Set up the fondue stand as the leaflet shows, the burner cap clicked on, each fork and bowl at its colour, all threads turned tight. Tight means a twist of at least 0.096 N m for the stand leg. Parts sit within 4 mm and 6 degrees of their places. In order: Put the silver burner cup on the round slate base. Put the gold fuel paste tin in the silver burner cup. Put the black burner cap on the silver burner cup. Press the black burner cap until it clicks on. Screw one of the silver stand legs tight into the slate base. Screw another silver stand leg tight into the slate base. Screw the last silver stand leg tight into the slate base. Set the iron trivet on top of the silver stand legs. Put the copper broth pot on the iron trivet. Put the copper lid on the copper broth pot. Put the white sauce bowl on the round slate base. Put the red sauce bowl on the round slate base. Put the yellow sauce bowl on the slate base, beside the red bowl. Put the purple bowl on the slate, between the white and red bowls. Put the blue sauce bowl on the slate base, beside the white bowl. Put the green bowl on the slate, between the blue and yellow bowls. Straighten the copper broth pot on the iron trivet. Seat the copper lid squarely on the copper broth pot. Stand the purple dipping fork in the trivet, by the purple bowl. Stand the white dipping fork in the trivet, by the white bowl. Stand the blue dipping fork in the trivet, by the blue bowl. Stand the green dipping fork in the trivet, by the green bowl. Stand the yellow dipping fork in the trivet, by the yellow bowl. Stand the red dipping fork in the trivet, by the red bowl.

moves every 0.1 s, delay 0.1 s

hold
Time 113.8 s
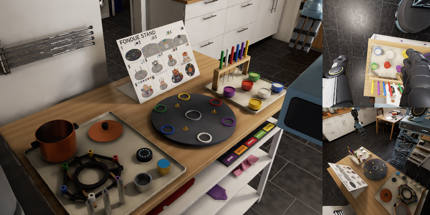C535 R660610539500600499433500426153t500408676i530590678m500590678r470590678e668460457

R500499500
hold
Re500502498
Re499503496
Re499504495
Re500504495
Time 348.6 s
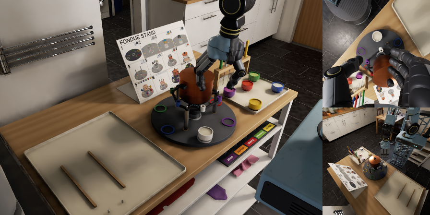C535 R554615467494600508403492524074t500451676i530547678m500548678r470547679e609456411

R532493550499551499500e497503509
R532501550499551499500
R532506549499551500500
R533511550499551500500
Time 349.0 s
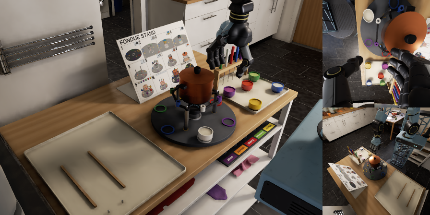C535 R568614488499600507448493585074t500451676i530547678m500548678r470547679e608459418

R533514550499551499500
R532518550500551499500
R532520549500550500500e494521537
R533522548500549500500e496524538
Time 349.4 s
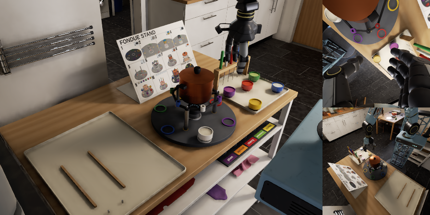C535 R582621509503600504522496597074t500451676i530547678m500548678r470547679e605467433

R533525547500548500500
R530527546501547500500
R530529545502547500500
R530531544502546500500
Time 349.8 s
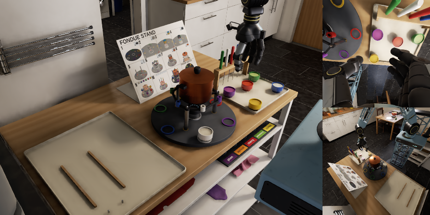C535 R596632529504600500581497558074t500451676i530547678m500548678r470547679e602480450

R529535542501543500500
R527538539502541500500e498539537
R523540533502534500500e499538533
R517540523502525500500e498535528
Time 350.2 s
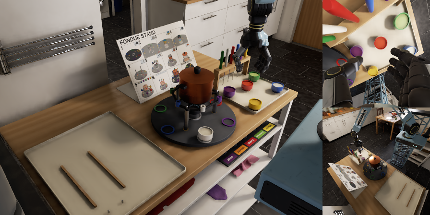C535 R608647546503600499600498501074t500451676i530547678m500548678r470547679e601497466

R509536513502515500500
R503527505
R501517501
R500510499
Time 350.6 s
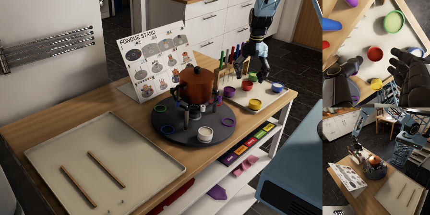C535 R610660550502600499599498488074t500451676i530547678m500548678r470547679e601506473

R500505499
hold
R500500500
hold
hold
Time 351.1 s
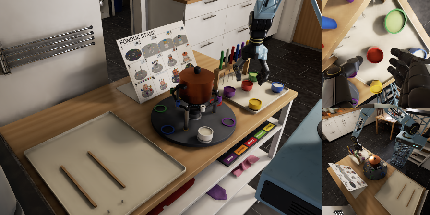C535 R610661550502600500599498488074t500451676i530547678m500548678r470547679e601506473

hold
R498507501
R497514502
R497514502
R499509501
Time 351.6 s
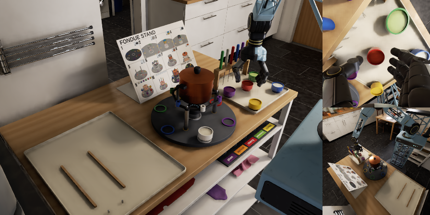C535 R609665550502600500599498488074t500451676i530547678m500548678r470547679e600510475

R499506500
R500508500
R500507500
R500505500
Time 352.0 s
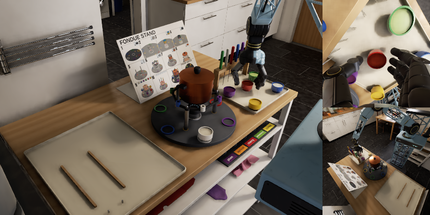C535 R609668551502600500599498488074t500451676i530547678m500548678r470547679e600512476

hold
hold
hold
hold
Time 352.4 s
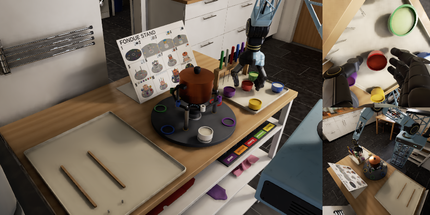C535 R609669551502600500599498488074t500451676i530547678m500548678r470547679e600512477

R500500499500501500500t500504500i500496500m500496500r500496499
Rt500507500i500493500m500493500r500493499
Rt500510500i500490500m500490500r500490500
Rt500512500i500489500m500489500r500489500
Rt500503500i500498500m500498500r500499500
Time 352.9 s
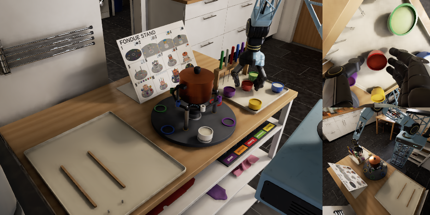C535 R609669550502600500599498487060t500457676i530540678m500541678r470540678e600512477

R500500500500501500500t500512498i500494499m500494499r500495499
Rt500520495i500491498m500490498r500491498
Rt500525492i500487497m500487497r500487497
Rt500520494i500491498m500486497r500491498
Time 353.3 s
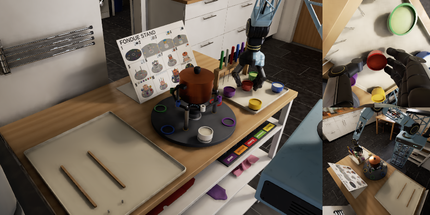C535 R609669551502600500599498486050t500466675i530532677m500539678r470532677e600512477

R500498499t500517496i500492499m500481497r500492499
R499492497t500511498i500495500m500482498r500497501
R498485492500501500500t500508499i500498500m500484498r500499501
R494480478500505500500t500505499i500501500m500487498r500502501
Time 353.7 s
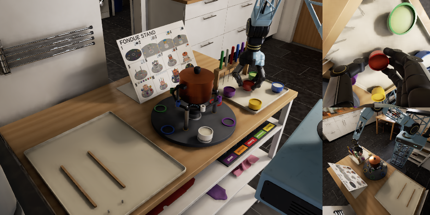C535 R609667550502600500599498486050t500468675i530527677m500541679r470526677e599509475

R488478464500510500500t500503499i500503500m500488498r500503500
R481477453499514500500t500502500i500504501m500490499r500504501
R474478450499517500500t500501500i500504501e477466470
R465481454499519499500t500500501m500492499r500503501e471471469
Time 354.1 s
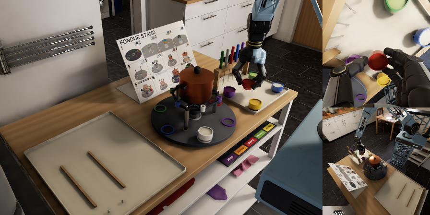C535 R602658533502600500595498470051t500466676i530529677m500540679r470529677e592495463

R456483460499519499500
R447485471499519500500t500501500i500501500r500502500
R442488481500518500500t500501499i500501500m500494499
R447495490499516500500
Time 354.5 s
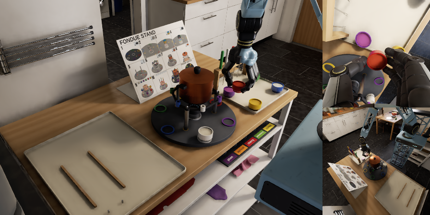C535 R582651518502600499582498443052t500463677i530531678m500538679r470531678e575487451

R456501495499512500500
R473509498500507500500t500505499i500499500m500494499r500499500
R489514499500503500500t500508498i500498499m500492498r500498499
R498512500t500510498i500497499m500491498r500497499
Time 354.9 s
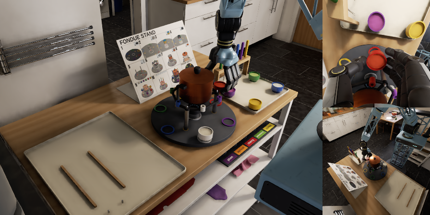C535 R566653516502600498573497431052t500462676i530532678m500538679r470532678e565491450

R500506500
R500502499t500508498i500499500
Rt500506498m500492498
Rt500505499r500501500
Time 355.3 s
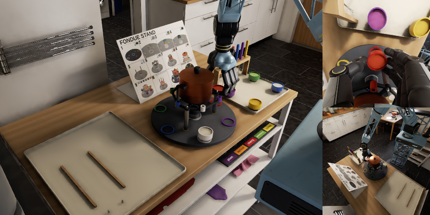C535 R566655516502600498573497431051t500464676i530529677m500538679r470529677e565492451

Rt500504499i500501500
hold
R500500500m500491498
Rt500506499
Rt500507499i500499500m500490498r500499500
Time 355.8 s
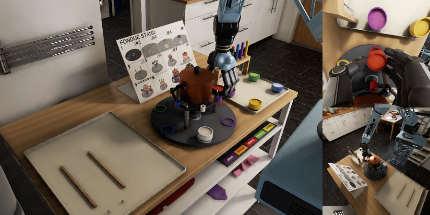C535 R566655516502600498573497431051t500464676i530530677m500538678r470530677e565492451

R499501500t500508498
R497509499500500499500
R495518499
R496521499501500499500t500506499m500491499
R498518500
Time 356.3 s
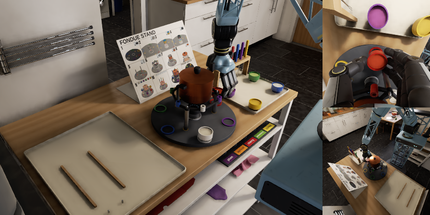C535 R564661516503600498573497431051t500465675i530529677m500538678r470529677e562496454

R500512499t500505499
R500508500500500500500
Ri500501500m500492498r500501500
Rt500504499
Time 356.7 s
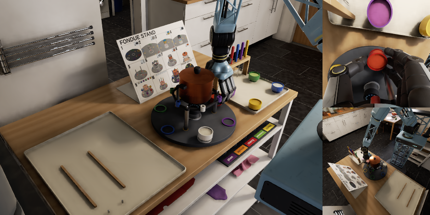C535 R564666516504600499573497431051t500464676i530529677m500539679r470529677e561499456

hold
Rm500491498
Rt500506499i500499500m500490498r500499500
Rt500507499
Rm500490498
hold
Rt500506499m500491499
Rt500505499
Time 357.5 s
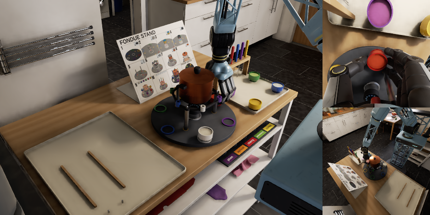C535 R564666516503600499573497431053t500464676i530529677m500540679r470529677e561499455

Rt500504499m500494499
Rt500501500m500498500
Rt500499500m500500499
Ri500501500m500501500r500501500
R500501500500499500500t500499500i500502500r500502500
Rt500499500m500501500
R500498500t500496500i500504500m500503500r500504500
R501488499t500493500i500509501m500507500r500509501e504491495
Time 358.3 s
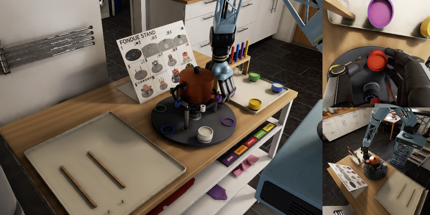C535 R564666516504600499573497432056t500462676i530531677m500541679r470531677e561499455

R503478499500498500500t500490500i500513501m500509500r500513501e507484490
R511477498500489500500t500490500i500514501m500509500r500514501e516482492
R521481497500477500500m500505499
R532485496499465500500m500501500
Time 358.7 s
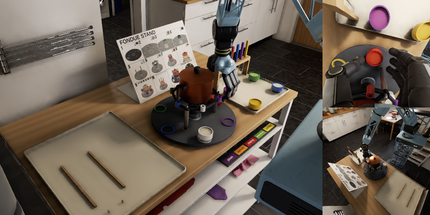C535 R569657515504600500584497446075t500453676i530545678m500551678r470545678e568491452

R539488495499457500500m500498500
R540491494499455501500m500497500
R539494494499457501500t500499500
R538495495499458500500
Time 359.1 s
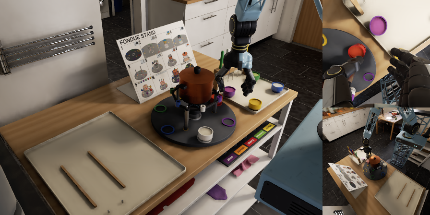C535 R586653512503600501600497509074t500451676i530547678m500548678r470547678e588485453

R537498495499458500500
R536500495500459500500e548496503
R534503494499463500500
R529507496499468500500
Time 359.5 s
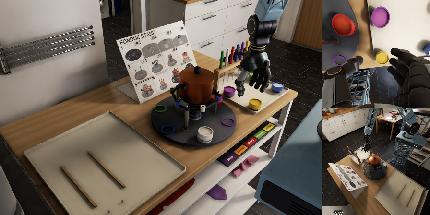C535 R602653510502600502576497565074t500451676i530547678m500548678r470547678e608483454

R520513497500477500500
R510518498500489500500
R502517499
R500511500
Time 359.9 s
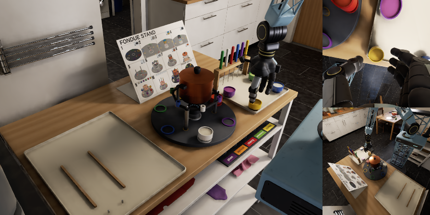C535 R607659509502600502560497580074t500451676i530547678m500548678r470547678e614487458

R500505499
hold
hold
hold
R500500500
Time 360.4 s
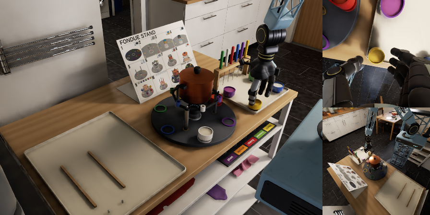C535 R607661509502600502561497580074t500451676i530547678m500548678r470547678e614488459

hold
hold
R500508500
R500515500
R500518500
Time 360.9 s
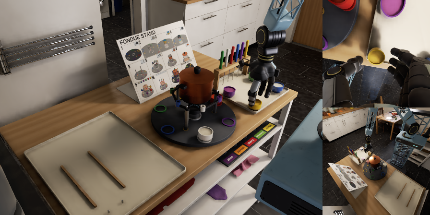C535 R607664509502600502561497580074t500451676i530547678m500548678r470547678e613490461

R501516500
R501510500
R500506500
hold
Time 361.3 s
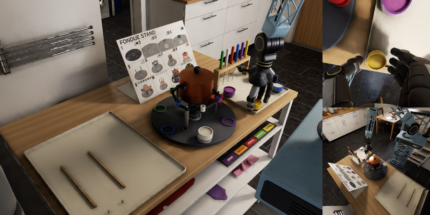C535 R607669509502600502561497580074t500451676i530547678m500548678r470547678e612494464

hold
hold
Rt500504500i500496500m500496500r500496500
Rt500507500i500493500m500493500r500493500
Rt500510500i500490500m500490500r500490500
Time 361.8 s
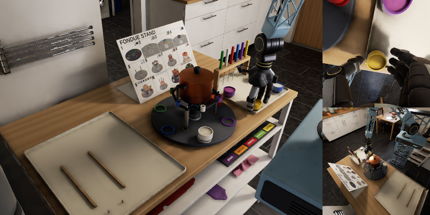C535 R607669509502600502561497580069t500453676i530544678m500545678r470544678e612494464

Rt500512500i500489500m500489500r500489500
R500500500500501500500t500503500i500498500m500498500r500498500
Rt500512498i500493499m500494499r500493499
Rt500520495i500490498m500489498r500490498
